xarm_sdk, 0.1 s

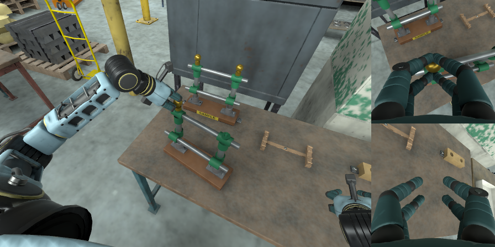R 474 -343 191, 69 -37 -63, 6 -83 55, 32, tips 19 -24 131, 19 24 131, -19 24 131, -19 -24 131. L 528 246 323, 59 -30 -75, -48 -88 -3, 0, tips 19 5 130, 19 -5 131, -19 -5 130, -19 5 130. Base. Camera 125 31 720, 61 26 -75, 40 -92 0
right.set_servo_cartesian([473.7, -342.9, 191.0, 138.8, -33.4, 29.6])
right.set_gripper_position(241)
right.move_thumb(18.5, -24.1, 130.9)
right.move_index(18.6, 23.8, 131.3)
right.move_middle(-18.6, 24.0, 131.3)
right.move_ring(-18.6, -23.7, 131.4)
left.set_servo_cartesian([528.3, 245.9, 322.5, -177.9, -41.3, -30.3])
left.set_gripper_position(0)
left.move_thumb(18.6, 4.7, 130.4)
left.move_index(18.6, -5.1, 131.1)
left.move_middle(-18.6, -4.9, 130.0)
left.move_ring(-18.6, 5.0, 129.7)
base.move(0.0, 0.0, 0.0)

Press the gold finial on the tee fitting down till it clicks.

right.set_servo_cartesian([473.4, -342.9, 191.0, 138.8, -33.4, 29.6])
right.set_gripper_position(240)
right.move_index(18.6, 23.7, 131.4)
right.move_middle(-18.6, 24.8, 130.5)
right.move_ring(-18.6, -23.6, 131.5)
left.set_servo_cartesian([527.8, 246.4, 315.1, -178.1, -41.3, -30.2])
left.move_thumb(18.6, -19.3, 115.4)
left.move_index(18.6, 30.9, 104.1)
left.move_middle(-18.6, 27.1, 106.0)
left.move_ring(-18.6, -26.9, 106.7)
base.move(0.0, -0.1, 0.0)
